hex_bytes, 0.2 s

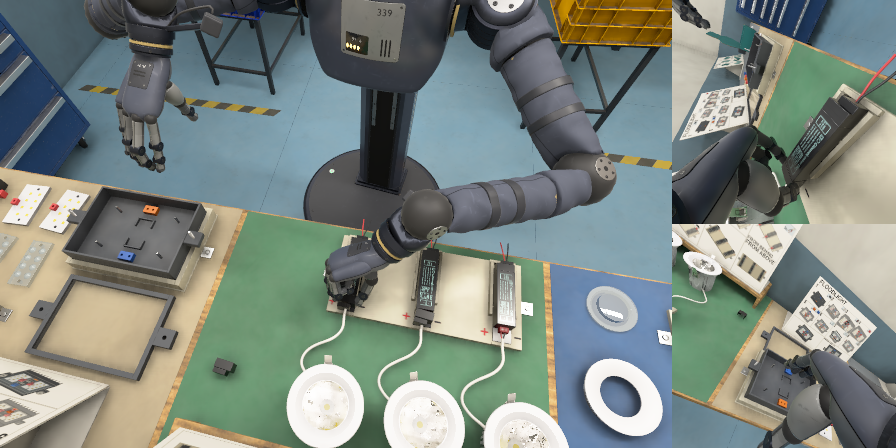R -295 491 460, 0 100 0, -34 0 -94, 96, tips 15 -12 123, 21 106 124, 4 106 125, -13 107 122, -28 104 102. L -9 662 235, -10 87 -48, 98 0 -20, 14, tips 17 -26 124, 18 -66 125, 7 -45 63, -10 -43 56, -22 -42 51. Camera 698, -4 86 50, 100 4 0

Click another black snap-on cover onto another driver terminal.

7FF8008008008008000008008008008008008008008008008008008008008008007F68057F2800800800FEB7D180780A800800800800800800800800800800800800
